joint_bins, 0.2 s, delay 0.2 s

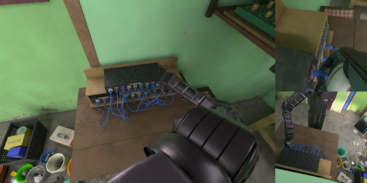R joints -14 48 8 98 27 -71 151, 389 -473 133, 72 7 -69, -48 -66 -57, 0, tips 11 30 89, 15 47 92, 5 37 53, -8 36 47, -18 35 43. Torso joints 893. Base. Head -41 54. Camera 100 -48 746, 45 -38 -81, -65 -76 0

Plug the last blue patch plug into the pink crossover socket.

123 130 129 133 128 129 133 0 128 128 128 128 128 128 128 128 128 128 128 128 128 128 128 128 128 128 128 128 128
